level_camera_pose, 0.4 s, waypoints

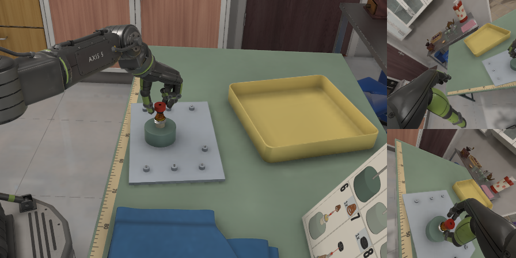R -59 567 872, 1 100 0, 73 0 68, 33, tips 15 23 124, 24 71 126, 6 70 125, -10 40 66, -21 39 60. L -242 354 1132, 0 100 0, -93 0 -36, 96, tips 15 12 123, 21 -106 124, 4 -106 125, -13 -107 122, -28 -104 102. Base. Camera 674, 2 59 81, 100 -4 0
R485642468501600500573500568033t500500500i500500500m500500500r500500500l500500500 L439588533500600500407500464096t500500500i500500500m500500500r500500500l500500500 B500500500

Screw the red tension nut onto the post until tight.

R486642468501600500518500598033
